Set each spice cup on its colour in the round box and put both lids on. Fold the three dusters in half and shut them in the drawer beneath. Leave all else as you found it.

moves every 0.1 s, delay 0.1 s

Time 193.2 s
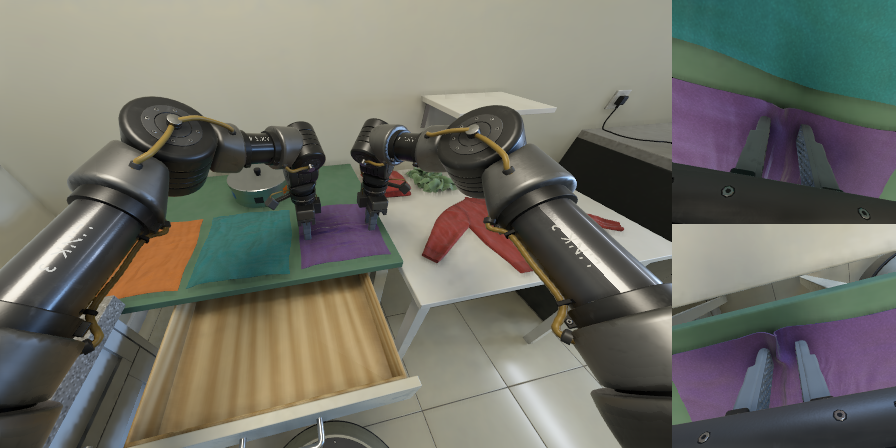C542 R526622384500600500519500402024e552538328 L477622374500600500481500598028e442535325 E499541

hold
L499503502
hold
hold
R500504501500500500493 L499503501500500500493
L499504501
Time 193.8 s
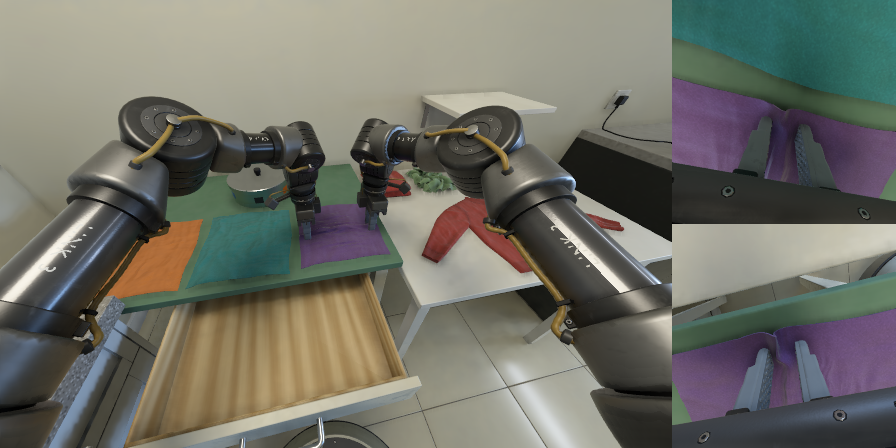C542 R526622384500600500519500402024e551538328 L477622374500600500481500598025e442535325 E499541

hold
R500504501500500500497 L500504502500500500497
hold
hold
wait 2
R500504501499500500494 L499504501500500500494
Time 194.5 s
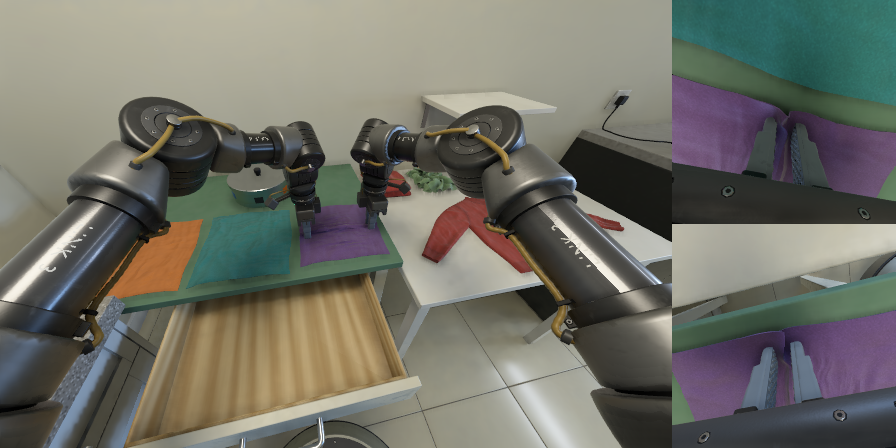C542 R526622384500600501518501402015e552538328 L477622374500600500481500598016e442535325 E499541

hold
R500503501500500500497 L499504501500500500496
R500504500
R501504500500500500497 L500504501500500500497
R501504500499500500500
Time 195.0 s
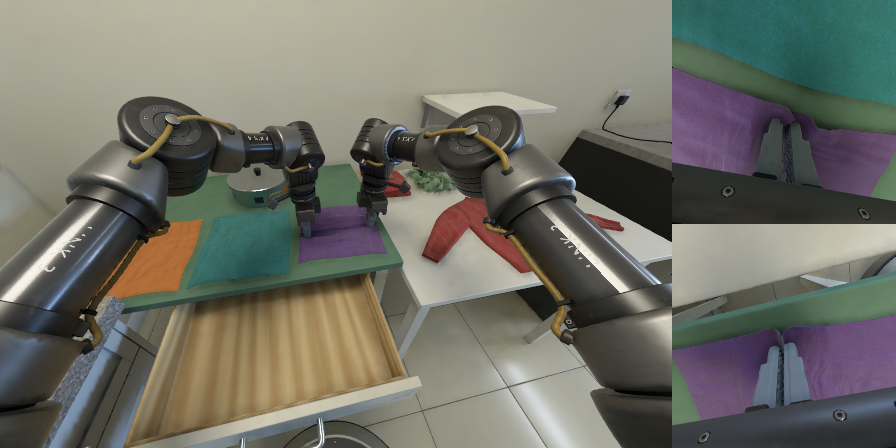C542 R526622384500600501519501402002e552538328 L477622374500600500481500598002e442535325 E499541

L499503501
R501504500499500500504 L499504501
hold
L499504501500501500504
hold
hold
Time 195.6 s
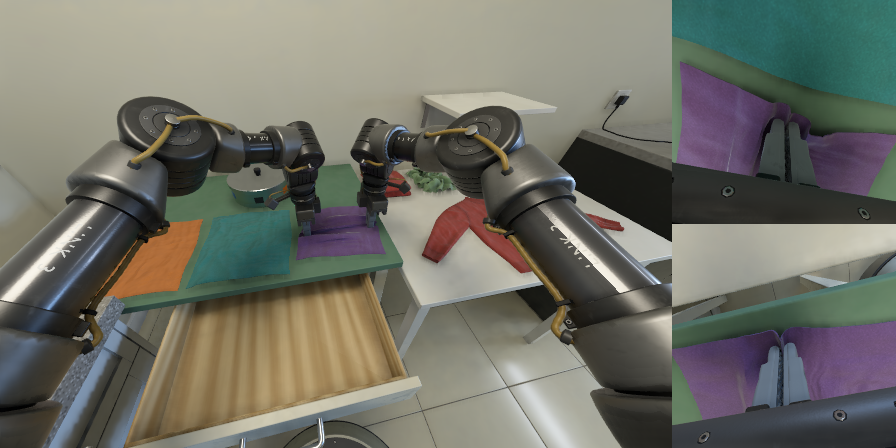C542 R526622384500600500519500402002e551538328 L477622374500600500481500598002e442535325 E499541

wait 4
R501501500 L499501501
R501498500 L499497501
R501492500 L499492501
R501486500 L499486500
R501481499 L500482499
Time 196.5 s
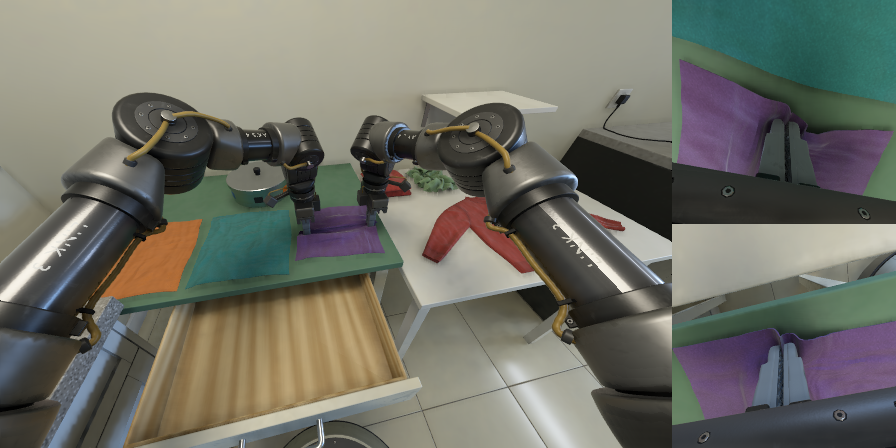C542 R526620383500600500519500402002e551537327 L477620374500600500481500598002e441533324 E499541

R500480499 L500481499
R500480500 L500481500
R501480501 L500480501
R501480500 L500480500
R500479499 L499480499
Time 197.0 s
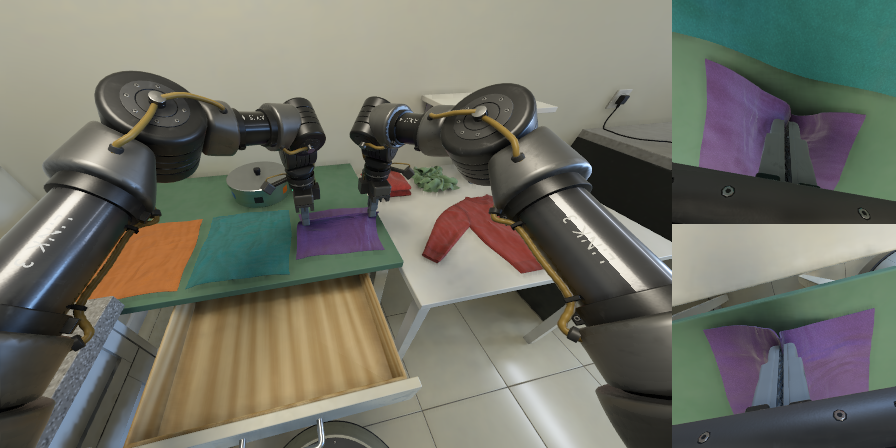C542 R526610384500600500519500402002e550531325 L478610374500600500482500598002e442528323 E499541

R500480498 L500480498499500501500
R500480498 L500481499
R501481498 L500481499
R501480498 L501480498
R501480497 L500480497
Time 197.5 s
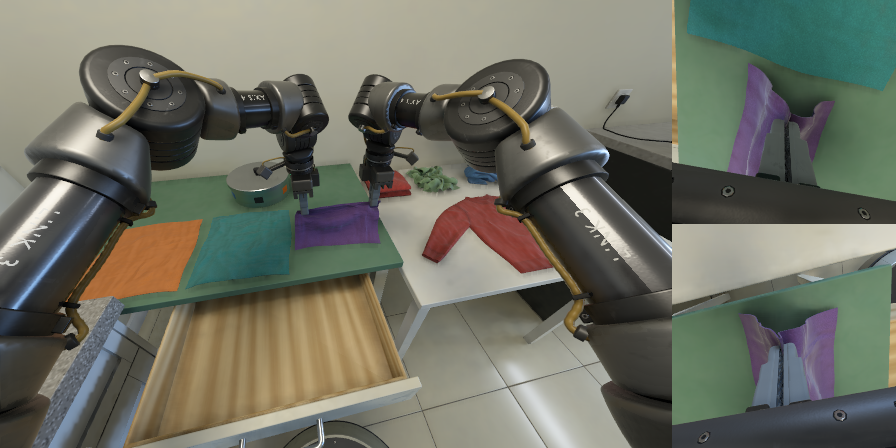C542 R526599383500600500519500402002e549525323 L477599373500600499481500598002e445522320 E499541

R501480496 L500480496
R501480496 L501480496
R501481495 L501481496e502484491
R501483496 L501483496e502483491
R501485496 L500485496e502486492
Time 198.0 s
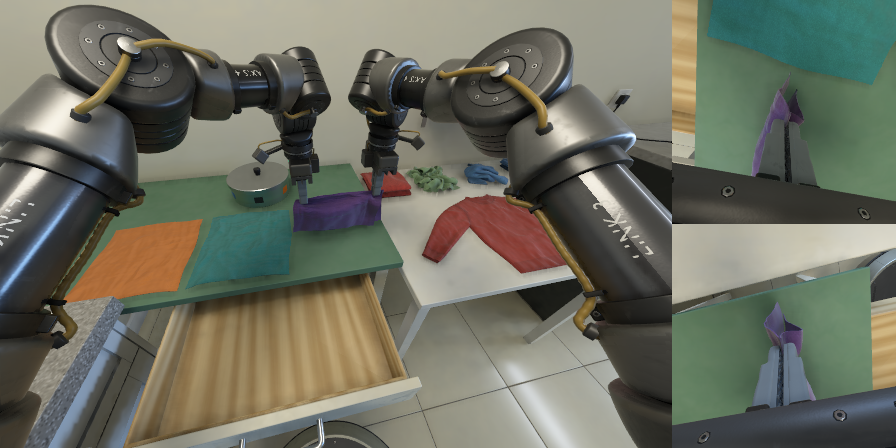C542 R526589381500600500519500402002e548519320 L478589372500600500481500598002e446515317 E499541

R501488497 L500489498
R500492498e498492496 L500492499
Re499494497
R500499500
hold
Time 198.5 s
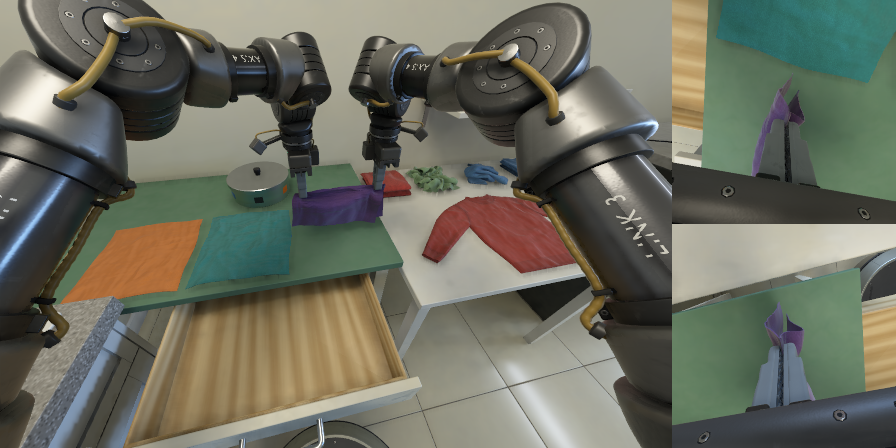C542 R527585380500600500519500402002e547515318 L478585371499600499481500598002e447511314 E499541

hold
hold
hold
hold
hold
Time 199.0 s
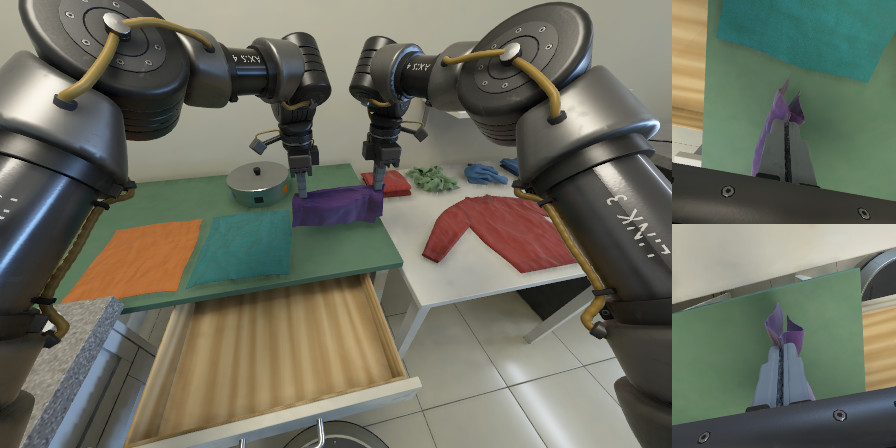C542 R527585380500600500519500402002e548515318 L478585371499600499481500598002e447511314 E499541

hold
hold
hold
hold
hold
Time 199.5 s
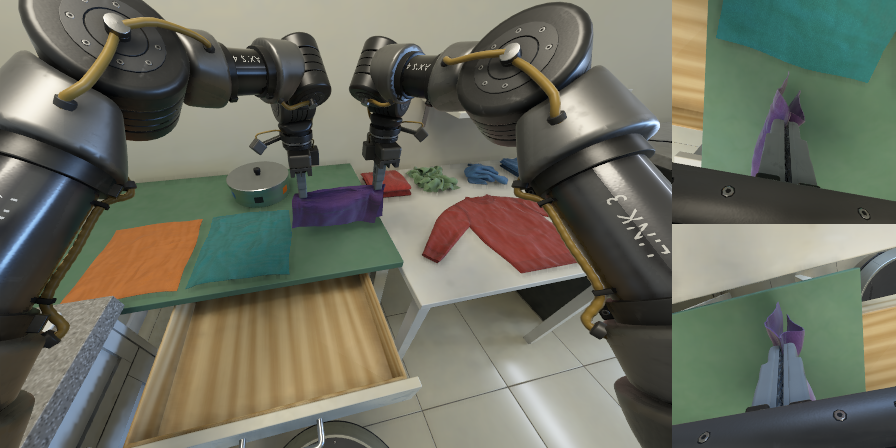C542 R527585380500600500519500402002e548515318 L478585371500600499481500598002e447511314 E499541

hold
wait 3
B500500502
B500500512
B500500529
R498499500 B500500542
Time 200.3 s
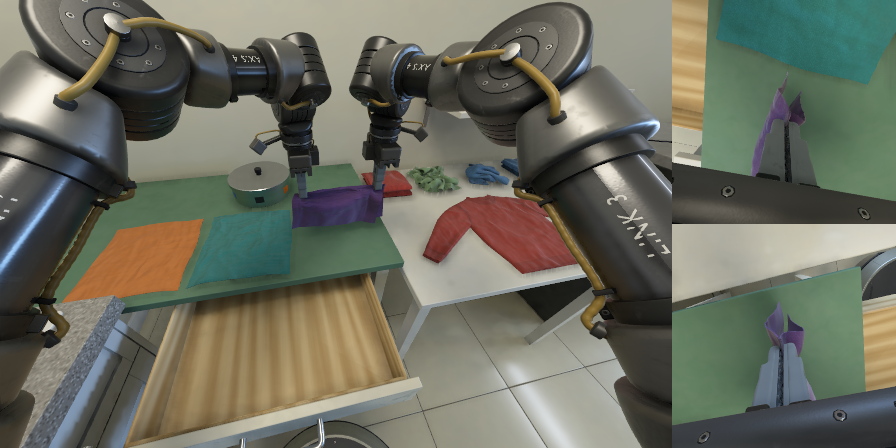C542 R527585380500600500519500402002e547515318 L478585371499600499481500598002e447511314 E499541

L496500500 B500500543
B500500530
L501499499
R505500500 L505499499
hold
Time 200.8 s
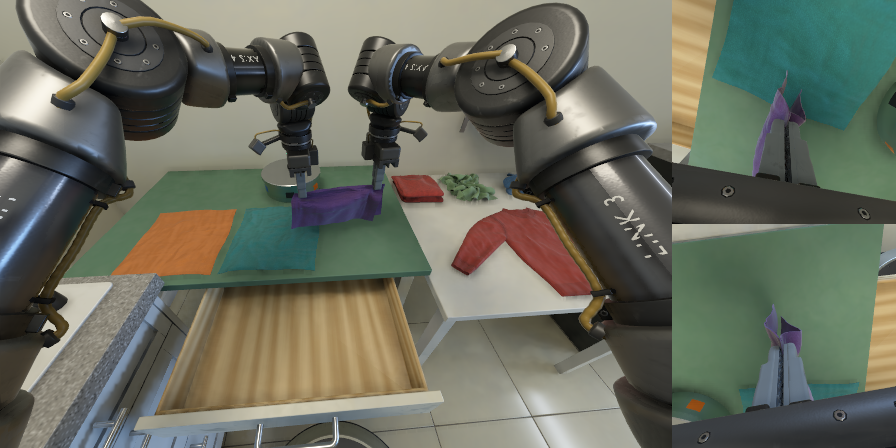C542 R527584380500600500519500402002e548515318 L478585371500600499482501598002e448511315 E499541

hold
hold
hold
hold
hold
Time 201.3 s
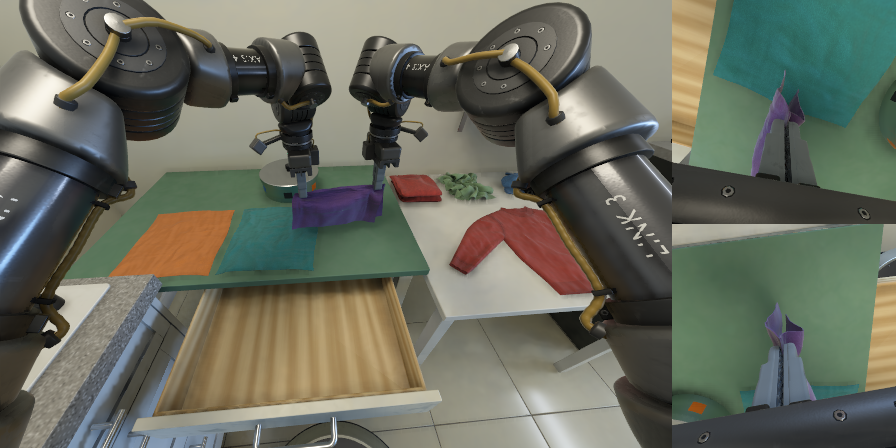C542 R527585380500600500519500402002e548515318 L478585371500600499481500598002e448511314 E499541

hold
hold
hold
hold
hold
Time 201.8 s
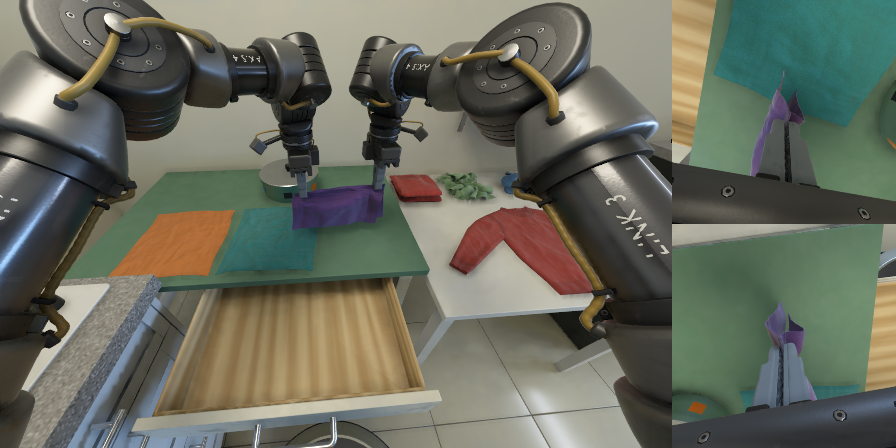C542 R527585380500600500519500402002e547515318 L478585371500600499481500598002e448511314 E499541

hold
hold
hold
R500500496 L500500496
R500500491500501500500 L500500491500501500500
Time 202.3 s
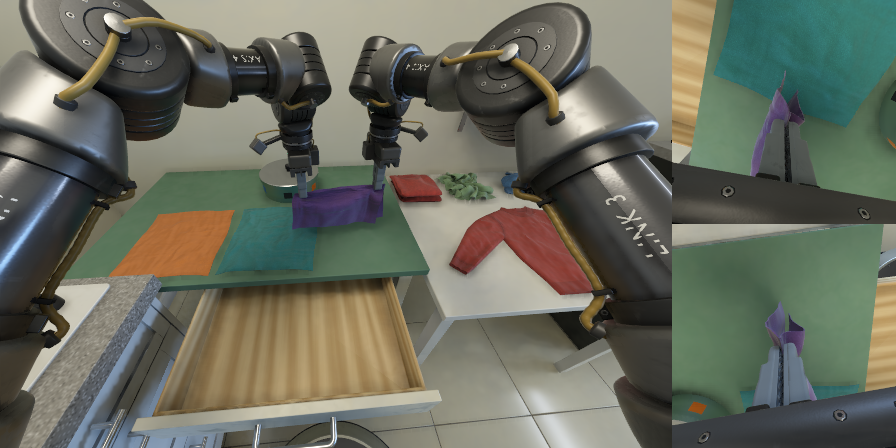C542 R527585380500600500519500402002e547515318 L478585371499600499481500598002e448511314 E499541

R500500484500502500500 L499500485
R499500479500502500500 L498500480500502500500
R499500474500502500500e529484494 L498500476500502500500
R499500471500502500500e528484492 L498500474500503500500
R498500470500502500500 L497500473500503500500
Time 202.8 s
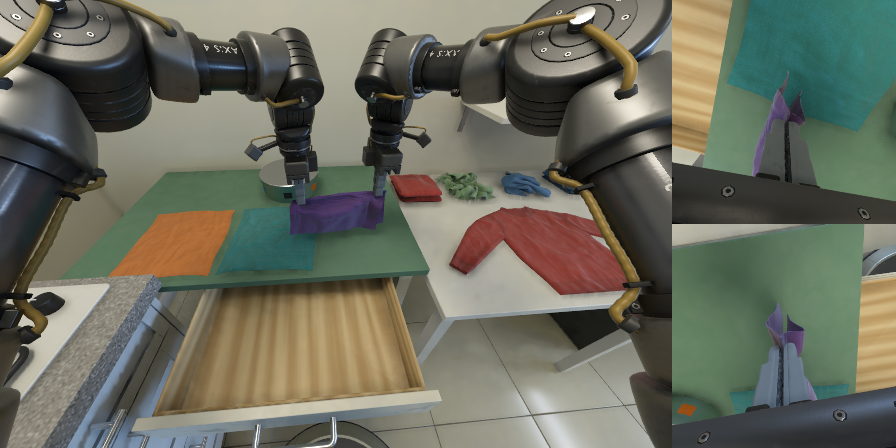C542 R526585372500600500516500401002e558510317 L478585363499600500484500599002e438508313 E499541

R498500470500502500500 L497501473e478490493
R498501470500503500500e521489493 L497501472500502499500e481487491
R499501470e518488491 L498501472499503499500e483489492
R499501469499502500500e516492493 L498502472499503500500
R499501470499503500500e516495495 L497503473500503500500
